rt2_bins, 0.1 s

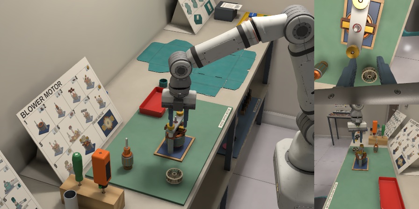R 533 98 163, 0 0 -100, -100 -3 0, 36. Camera 421 1345 1067, 12 -82 -55, -99 -14 0

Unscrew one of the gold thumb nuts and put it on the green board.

0 129 108 131 128 128 93 171
